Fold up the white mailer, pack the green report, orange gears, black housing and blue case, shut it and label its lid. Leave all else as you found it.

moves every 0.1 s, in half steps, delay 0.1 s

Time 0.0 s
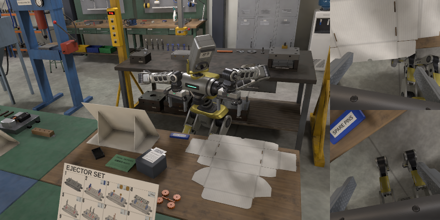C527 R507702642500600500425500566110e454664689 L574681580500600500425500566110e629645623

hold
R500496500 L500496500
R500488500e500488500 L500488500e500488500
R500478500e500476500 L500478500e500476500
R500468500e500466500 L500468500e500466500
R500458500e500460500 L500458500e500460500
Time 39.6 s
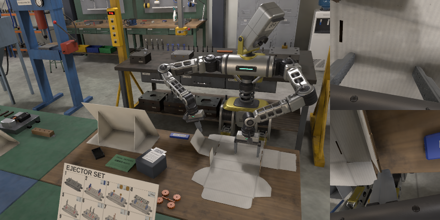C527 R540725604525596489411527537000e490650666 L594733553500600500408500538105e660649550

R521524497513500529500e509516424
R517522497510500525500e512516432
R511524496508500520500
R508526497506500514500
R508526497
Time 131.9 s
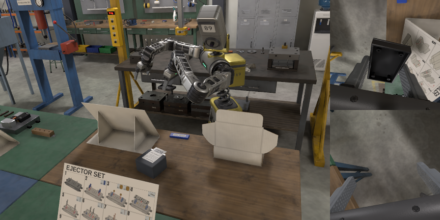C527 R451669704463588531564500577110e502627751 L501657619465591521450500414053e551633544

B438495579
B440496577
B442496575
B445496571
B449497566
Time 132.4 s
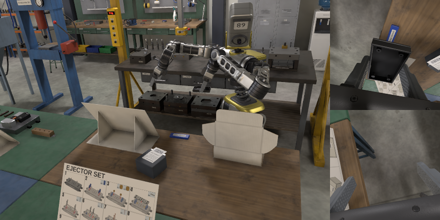C527 R477668673456588519538500592110e512627732 L551656606460591509477500403053e619633549

B453498560
B458498554
B463498547
L497500501 B469499539
R496502503 B476499531
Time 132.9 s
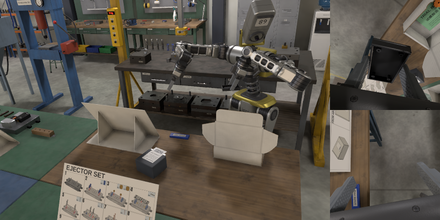C527 R501668656453588509518500598110e522627722 L587656606459591501498500400053e662633564

B482500524
R497502501 L496500500 B489500515
B496500507
B504500508
R497502501 B515500520
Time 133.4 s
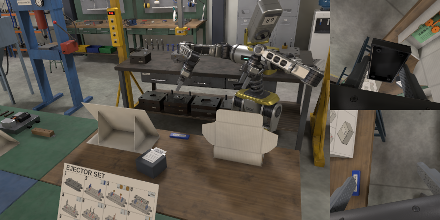C527 R508668652452588506511500599110e524627720 L597656608459591498505500400053e672633568

R499500497 L499502497 B526501537
R499502493 B536502551
L500502496 B543503560
B547503566
B548503569
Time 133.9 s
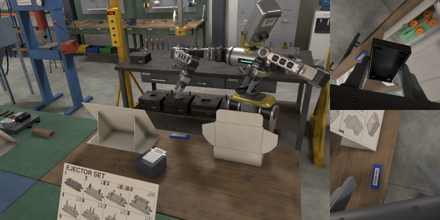C527 R505669615452588497494500600110e507627680 L600656587460591491522500402053e683633561

B546503567
B542502560
B535502550
B526501538
B516501523
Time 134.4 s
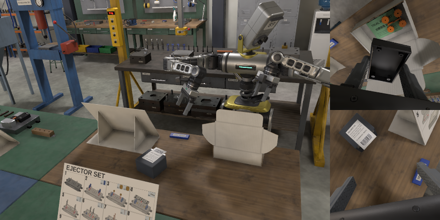C527 R511669568454588487472500596110e499627635 L610657562463591482544500410053e696633556

R500498504
R497498505 L498498504
hold
hold
hold
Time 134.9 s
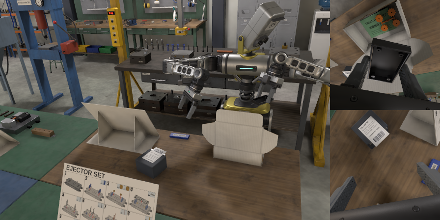C527 R512669564454588485469500595110e499627632 L611656560464591481546500411053e696633556

hold
hold
L476528504500516500500
L453558505500532500500
L445570506500538500500
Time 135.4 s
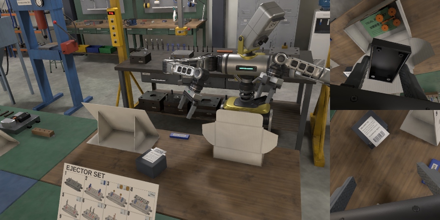C527 R512668564454588485469500595110e499627632 L608661561463591484538500408053e693637554

L445568508500538500500
L446566509500538500500
L445566508499540502500
L445566508499540502500
L445566506500538500500
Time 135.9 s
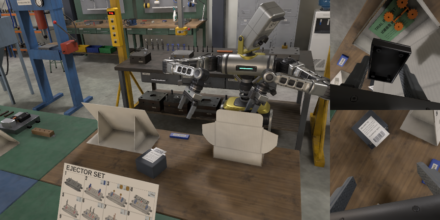C527 R512669563454588485469500595110e499627632 L592680562460592499502500400053e682648551

L447568507500538500500
L450570506502538501500
L454572506499536502500
L462578505499534502500
L469592505500522500500
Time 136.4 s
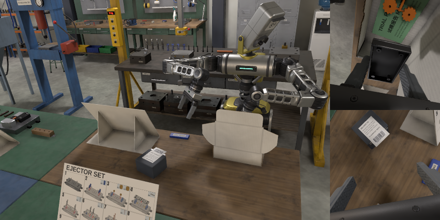C527 R512669563454588485469500595110e499627632 L578699564462591513466500406053e670658552

L476600504
L487596503
L497586501
L500570500
L500552500
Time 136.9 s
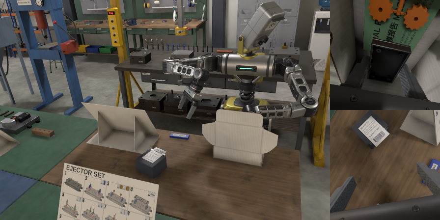C527 R512669563454588485469500595110e499627632 L574725565463592516460500408053e666669556

L500528500
L501508498499500502511
hold
hold
hold
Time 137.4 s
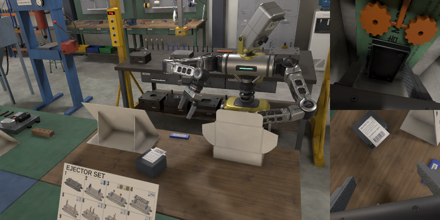C527 R512669564455588485469500595110e499627632 L574730565462591516460500408064e666671557

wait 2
R500530531501512489489 L503456499e504474488
R498562562499526479477 L509412500
R497572572498530477500 L524404501497510496500
R500572572501530476489 L546420498496524494500
R500572572501530476500 L563440495495536493500
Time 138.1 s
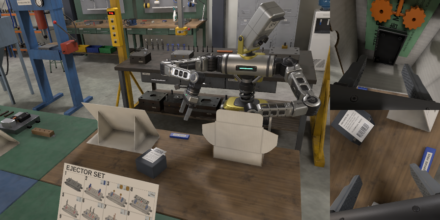C527 R512681576466594492487504599076e493634644 L578713565465592516455499411064e671661553

R498570571499530475490 L576462495491546491500
R498570571499530475500 L584480497491550491500
R498570571501530476500 L588490495492550489500
R499568569500528478500 L590494494490550488500
R499564564500526478500 L589494495490552488500
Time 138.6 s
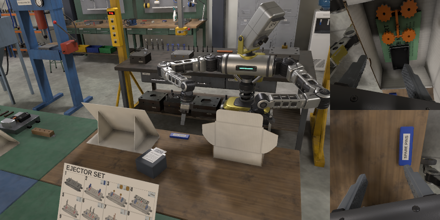C527 R511701596487599499517503599066e489642664 L600705563481596521422498437064e684654553

R499554555501522480500 L589496495491552491500
R500544545501518485500 L589496493490550493500
R499526524500510491500 L589494493487548496500
R498508508499504497500 L588494495487550498500
R500500500 L588496495487550500500
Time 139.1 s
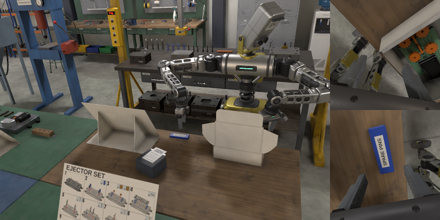C527 R511712607500600500532500595066e490643675 L625703562495599515402498481064e701649559

L588494495487548500500
L587494496487548498500
L583494495487548498500
L574496495489544499500
L563496495491536500500
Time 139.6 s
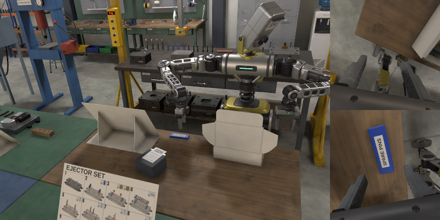C527 R511712607500600500533500594066e490643675 L648702561500600503404499527064e721644573

L537498498494520499500
hold
L500500500
hold
R497504501500500500496 L500500500500500500500
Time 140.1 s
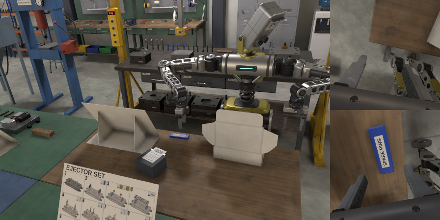C527 R511712607500600500533500595066e490643675 L655701560500600500408500539064e725643578

R487528504 L500500500
R476554508500500500497
R477564506
R483560503
R492552503
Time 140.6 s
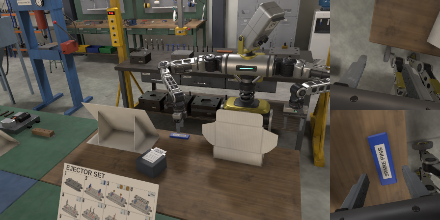C527 R507722608500600500533500594060e490645675 L655701560500600500408500539064e725643578

R497542501
R499532502
R500524500
R500514500
hold
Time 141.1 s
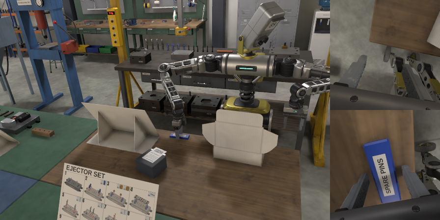C527 R506733608500600500533500595060e490649672 L655701560500600500408500539064e725643578

R500500500
R500500500500500500468
hold
hold
hold
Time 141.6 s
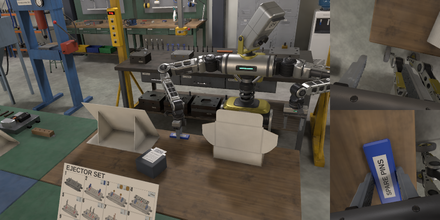C527 R506734608500600500533500595039e490649672 L655701560500600500408500539064e725643578

R500496500
R500476500
R500452500
R500442500
R500446500
R500468500
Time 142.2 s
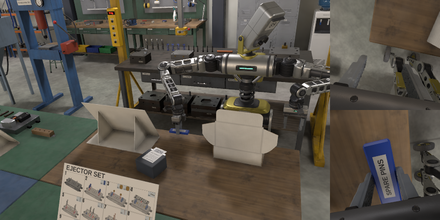C527 R506722609500600500533500595039e490645676 L655701560500600500408500539064e725643578

hold
R500500500
hold
R508498497e498494495
R540486487e497494474
R574470472500502500500
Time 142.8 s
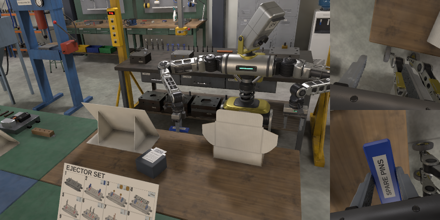C527 R506721608500600500533500595039e490645675 L655701560500600500408500539064e725643578

R589466466
R590466467500502500500
R590466467500502500500
R590466467500502500500
R590468467
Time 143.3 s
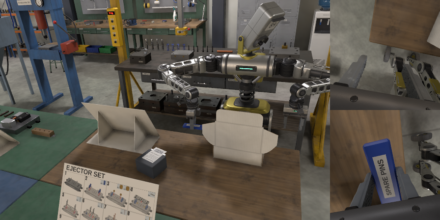C527 R529712600500600500534500594039e490646659 L655701560500600500408500539064e725643578

R591468465501502498500
R589472460
R588476454500502500500e540496402
R586482449e548494403
R584488444500502500500e554496409
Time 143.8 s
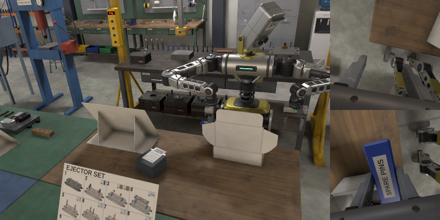C527 R556704588500600500536500593039e500646628 L655701560500600500408500539064e725643578

R582494438
R578496434498502499500
R576498433
R576500433498502499500
R574508432
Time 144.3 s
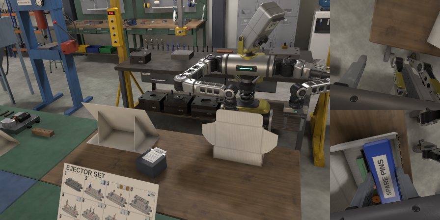C527 R579703571500600501538499593039e520646607 L655701560500600500408500539064e725643578

R571520435498502499500
R559546444
R546570458
R526580475
R510578489
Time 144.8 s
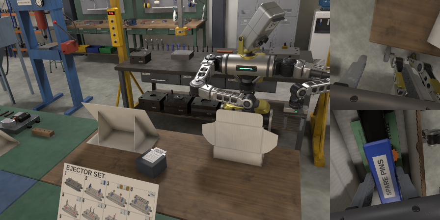C527 R594712557500600501539499592039e536651599 L655701560500600500408500539064e725643578

R499566497
R498550499
R498528499
R499510502500500500511
hold
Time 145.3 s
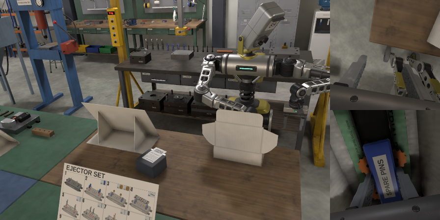C527 R596727556500600500539500592039e540659599 L655701560500600500408500539064e725643578

hold
hold
hold
hold
R498454499 L491488478504480500497
R496410498 L481478457509460500493
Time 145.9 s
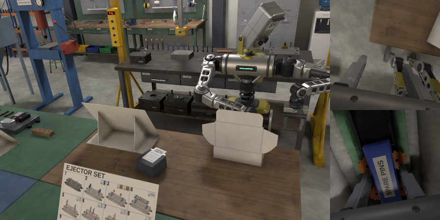C527 R596727556500600500539499592050e540659599 L655701560500600500407500537063e725643578

R491394500494500499500 L477474448509452500500e470492465
R487396503488500496500 L477474448510452498497e466494465
R481396502484500496500 L477472448510452498500e467500468
R475398501482498496497 L478476451509452500497e470496471
R470400501482498496500 L478476449507452499500e472498475
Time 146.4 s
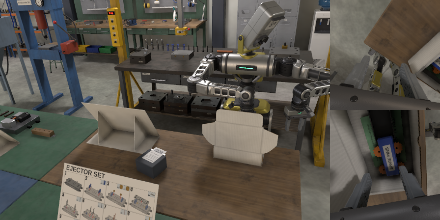C527 R592698556503599490539508592048e531645600 L648694546499600510400499492051e716642569

R468400502480500495500 L478474449507452499496e470500476
R468400502480500495500 L475476452508454502500e468494475
R465402503480498495500 L472478453507454504497
R462402501483498494500 L468476453506452505500
R457404501481498493500 L464478455506452505500
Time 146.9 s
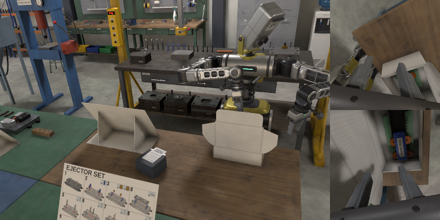C527 R582667556509595470539525589047e517631610 L641686531490598516416500445044e706641561

R445418504482498496500 L458484459506452505500
R428432505485500495497 L453486463506454505500
R413452504496500494500 L453490470505456507500
R402472505510498494500 L452492476505458507500
R399490505514498494500 L456496480504462504500
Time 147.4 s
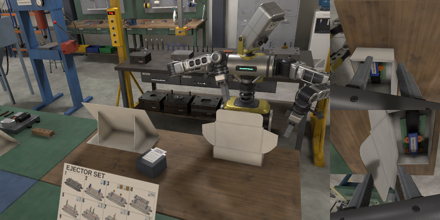C527 R561650557515592463539529587044e504628623 L628683521478596515448501415044e697641556

R399502505515500492500 L464498487503470504500
R399516505517500493500 L479500494501482503500
R405530506516498495500
R427558504514498494500
R450582502514500494500
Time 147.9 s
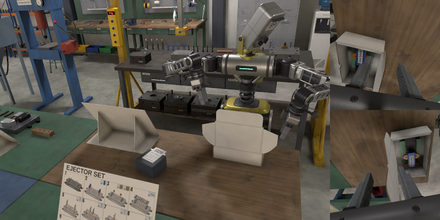C527 R535657559522595477539513591044e498634632 L623683520474596513461502408044e695641555

R472596502516500495500
R489596499516500495500
R498586499512500495500
R502570501509500496500
R502538501
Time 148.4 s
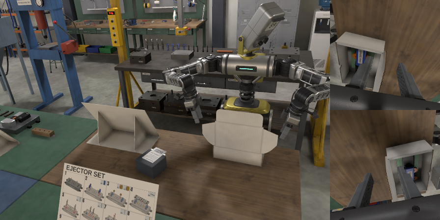C527 R532680559527596489540500592044e497643633 L623683519474596513461502408044e695641555

R500512500503500499500
R500500500
hold
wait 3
R500498500
hold
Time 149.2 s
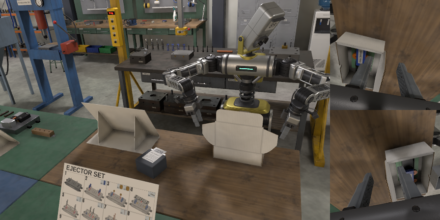C527 R532683559528596491540498592044e498645632 L623683520474596513461502408044e695641555

hold
hold
R514510494500500500495 L481512506500500500494
R528518489500500500492 L462526513500502500490
R530520488 L462528514
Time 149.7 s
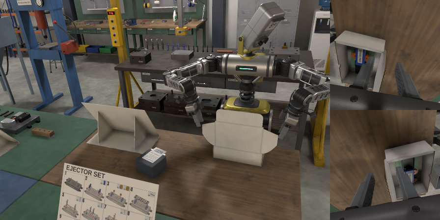C527 R535684558528596491540497592036e499645631 L619685521474596513460502408034e693642554

R526518488 L470520510
R522514491 L484510505
R518512491500500500464e506500492 L495504502500500500466
Re503494495 L500500500
R503502499
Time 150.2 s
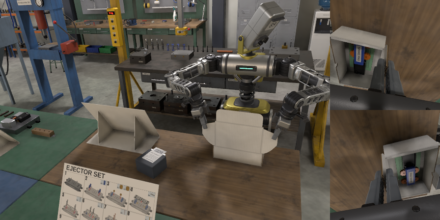C527 R540688555528596490540498592002e501646628 L615688522474596513460502408002e690643553

hold
R502502501500504500500 L499500502500496500500
R505502507500522500500 L503500508500478500500
R510502516500542500500 L504500518500458500500
R515502519500550500500 L504500522500450500500
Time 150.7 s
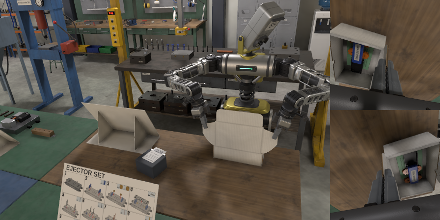C527 R541688557525596486554498584002e499646630 L616688524473596508475501403002e694643555

R516502517502552501500 L503500521501448498500
R517502515502552501500 L500498522503448499500
R520502514502552501500 L498500521501448498500
R521502513502552501500 L496498522501448498500
R521502511502552501500 L494498521501448498500
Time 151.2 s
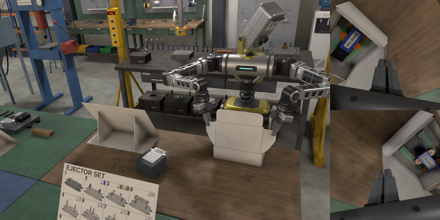C527 R545688561514596476588499548002e497645634 L616688530472596494524501403002e699643557

R521500506502550501500 L492500521501448498500e495492497
R522500504502550501500 L490500520501448498500e487488494
R523502503502552501500 L487498518501448498500
R523502503502552501500 L485500517500448500500
R522502500502550501500 L484500514500450500500
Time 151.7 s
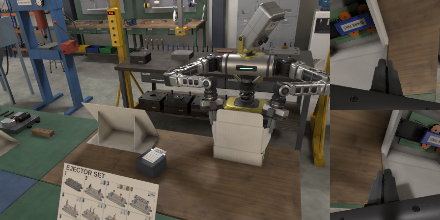C527 R551688563501596472600499500002e500645628 L613688536479596482568500426002e696641555

R523500498502550501500 L482498513501450498500
R522500496503552499500 L480498513501448498500
R521502493502552501500 L481500511500448500500
R521502490502550501500 L480500508500448500500
R519502489500548500514 L481500506500452500514
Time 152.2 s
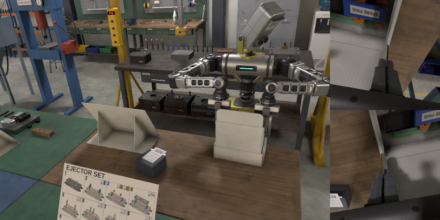C527 R557687561487596476588500453002e508645618 L608688539491596474594500467002e685641552

R513502493500530500500 L487500503500470500500
L495500502
hold
R497500501500498500510 L500500500500502500510
R487500503500486500500 L511500492500514500500
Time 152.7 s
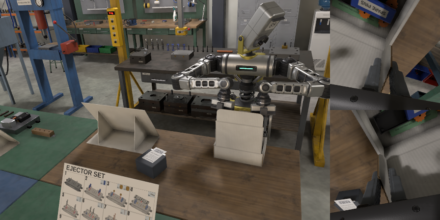C527 R558688561484596478581501442026e510645615 L607688539495596473598500480026e681641551

R476500504501474498510 L521500484500526500510
R470500505501470498500 L525500481500530500500
R468500506498470499510 L525500481500530500509
R468500506498470499500 L525500481502530501500
R470494505500472500500 L524494483502528501500
